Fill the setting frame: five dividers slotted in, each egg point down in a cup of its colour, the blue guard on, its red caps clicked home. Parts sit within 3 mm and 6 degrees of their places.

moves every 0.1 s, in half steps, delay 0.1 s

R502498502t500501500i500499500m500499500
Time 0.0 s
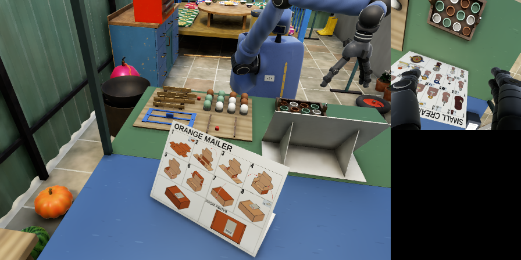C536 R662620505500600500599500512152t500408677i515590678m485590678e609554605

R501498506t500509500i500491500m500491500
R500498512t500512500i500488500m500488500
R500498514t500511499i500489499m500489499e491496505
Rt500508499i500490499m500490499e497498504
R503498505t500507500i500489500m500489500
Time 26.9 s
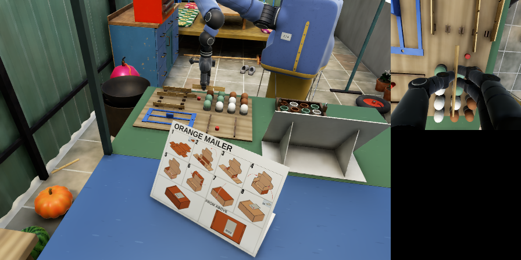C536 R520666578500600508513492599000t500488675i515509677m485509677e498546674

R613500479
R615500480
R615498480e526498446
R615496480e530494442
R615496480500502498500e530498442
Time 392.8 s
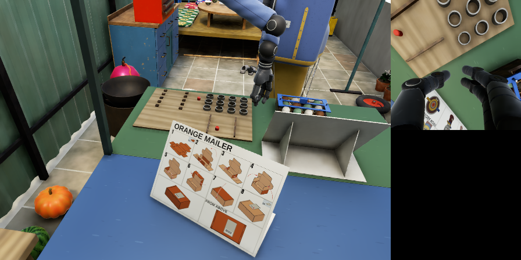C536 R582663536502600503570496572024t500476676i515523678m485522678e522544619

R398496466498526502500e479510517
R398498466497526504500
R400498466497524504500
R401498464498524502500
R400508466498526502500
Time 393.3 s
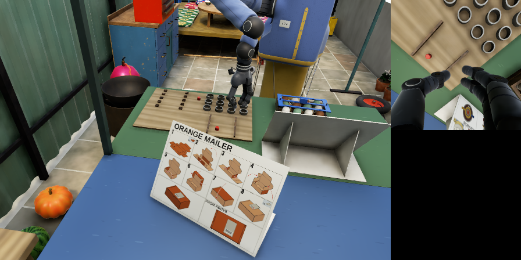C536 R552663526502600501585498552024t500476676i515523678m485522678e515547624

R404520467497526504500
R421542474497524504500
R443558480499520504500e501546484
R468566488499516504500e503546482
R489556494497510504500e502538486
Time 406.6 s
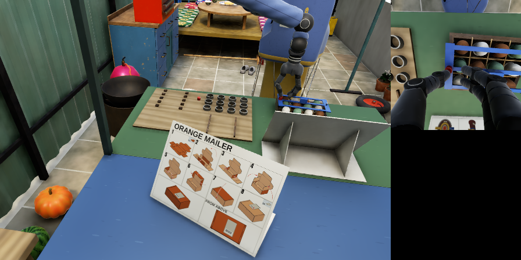C536 R626666567500600500598500482022t500476679i515521678m485521678e533544611

R483508505
R487514504
R492516501
R498516502
R502512502
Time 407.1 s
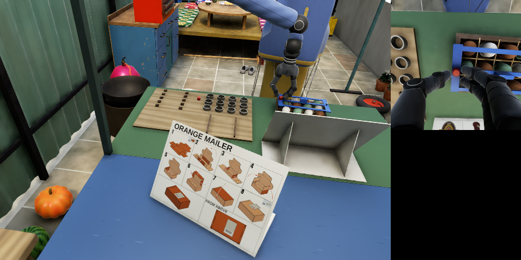C536 R621670567500600500598500482020t500478677i515521678m485521678e530546612

R502506502
hold
R502498500
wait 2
Rt500505500i500495500m500495500
hold
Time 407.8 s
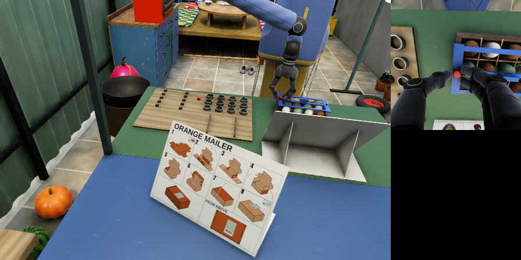C536 R621671568500600500598500482019t500479677i515520678m485520678e530547612

Rt500505500i500495500m500495500
Rt500505500i500495500m500495500
Rt500501500i500500499m500495500
Ri500500499m500495500
Rt500499499m500495500
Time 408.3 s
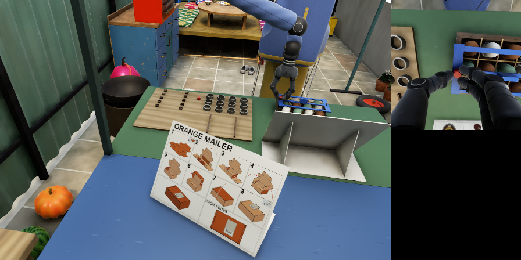C536 R621671568500600500598500482010t500483677i515517678m485513678e530547612

Rm500495500
Rt500501500m500499500
Rt500505499i500497499m500498499
Rt500507498i500496499m500497498
Rt500505498i500497499m500497498
Rt500505498i500496499
R504496501m500496498
R504494501
hold
R504494501t500505498
Rt500506498i500495498
Rt500507497m500496498
Rm500495498
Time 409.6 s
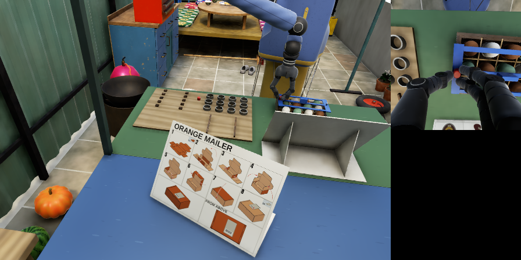C536 R621671567500600500598500482007t500484677i515516678m485510678e530547612

Rt500508497i500495498
hold
Rm500496499
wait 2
R502496500t500504499i500497499m500498499
R502498500t500500499i500499500m500500499
Rt500498500i500502500m500502500
R502494500t500497500i500503500m500503500
R502480500t500496500i500504500m500504500
R497468504t500494500i500507500m500510500
R476462510500494500500i500504500
R449466515500486500500i500502500m500507500e457476545
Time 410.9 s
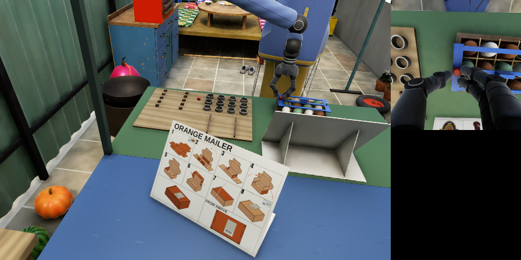C536 R620667568500600500598500482019t500478677i515522678m485517678e528544614

R417476522500476500500t500499500e438482562
R398488527500468500500e426488574
R390496527500464500500e423496580
R390498527500464502500e427500581
R392498528500464502500e433502582
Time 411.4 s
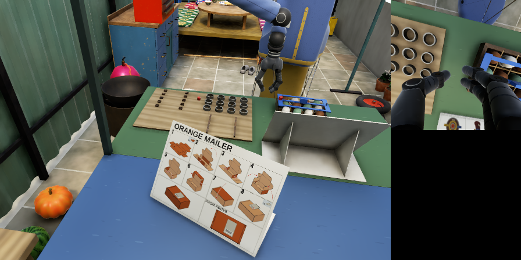C536 R596663573501600499600499507024t500476677i515523678m485522678e510540633

R392498528502462502500e437500582
R391498530502462502500e438500587
R389498529500464502500e442504587
R389498529500464502500e446508588
R390496527500462502500e453508585
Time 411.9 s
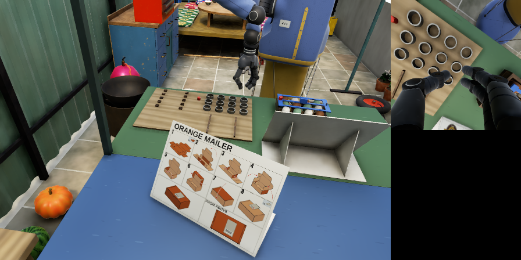C536 R570663579501600499593499537024t500476677i515523678m485522678e497540652

R392496528500462502500e457508584
R392498528500462502500e461508582
R390498527500464502500e466510579
R390498527500464502500e471512574
R390504527500462502500e471518572
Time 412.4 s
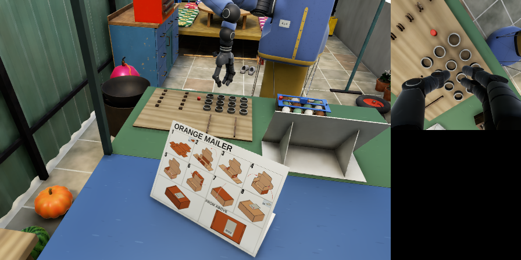C536 R540663586501600499575500566024t500476677i515523678m485522678e485542674

R396516528500462502500e474522565
R411538523500464502500e480526545
R430558518499468504500
R457566511499476504500
R481560505500482502500
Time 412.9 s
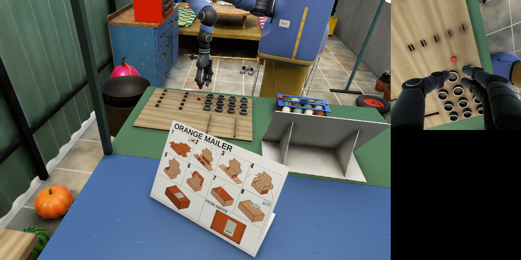C536 R513673592501600500549500587024t500476677i515523678m485522678e479549688

R497544504
R502526502
hold
hold
R504496501
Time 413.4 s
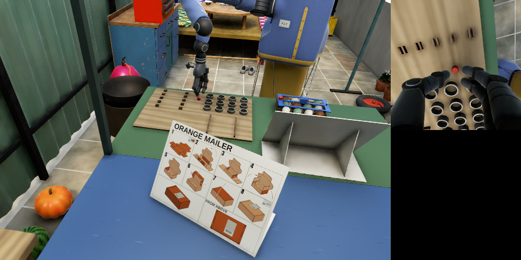C536 R511682593501600500544500590024t500476677i515523678m485522678e478553687

hold
hold
hold
R503506496
R503516494e498524489
R503526494e494540491
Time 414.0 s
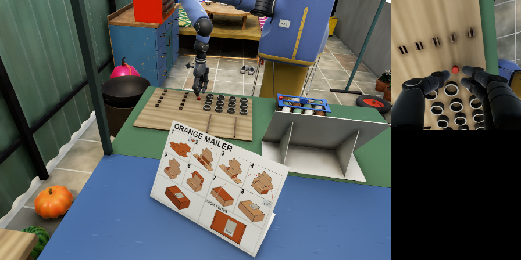C536 R512682592500600500544500590024t500476677i515523678m485522678e478553687

R502530498e493540495
R502524500500498502500
R504516501
R504506501
hold
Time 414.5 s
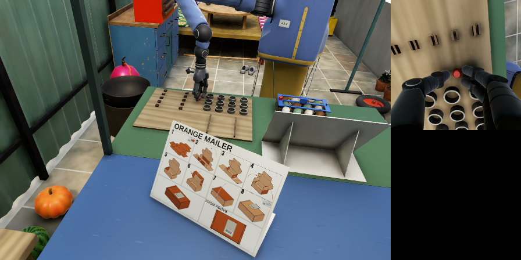C536 R512689592500600500543500590024t500476677i515523678m485522678e477559685

hold
hold
Rt500505500i500495500m500496500
hold
Rt500505500i500495500m500496500
Rt500505500i500495500m500496500
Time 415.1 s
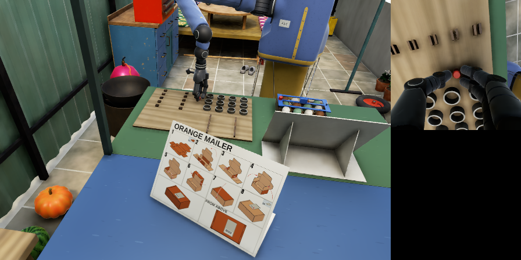C536 R512690592500600500543500590016t500480677i515519678m485519678e477559685

Rt500505500i500495500m500496500
Rt500505500i500495500m500496500
Rt500499500i500500499m500496501
Rt500499499i500500499m500496500
Rm500495500
